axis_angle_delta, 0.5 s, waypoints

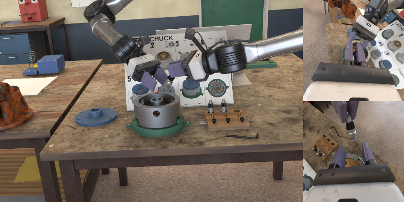R 488 -80 181, 22 82 -53, 97 -25 1, 45. L 509 -12 234, 4 -97 -24, -97 -9 20, 9. Base. Camera 1381 438 499, -80 -49 -34, -50 86 -7

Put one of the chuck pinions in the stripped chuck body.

right position: 0.9 2.5 -1.6; rotation: 0.62 -0.11 0.78 0.7; gripper: 0.5
left position: 0.0 0.0 0.0; gripper: 0.0
base: 0.0 0.0 0.0
